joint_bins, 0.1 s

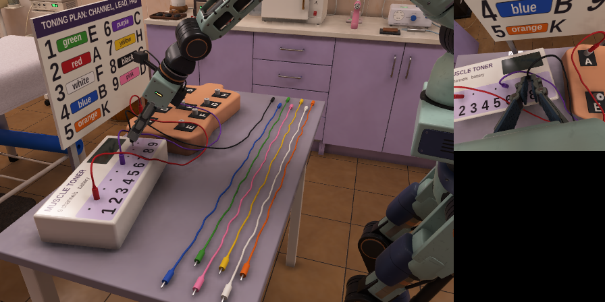R joints -28 51 -3 80 -24 17 29, 710 294 123, 55 11 -83, 30 -95 7, 10. Torso joints 387. Base. Camera 133 965 549, 38 -78 -49, -90 -44 -1

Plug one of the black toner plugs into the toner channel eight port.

128 128 127 130 127 123 128 0 128 128 128 128
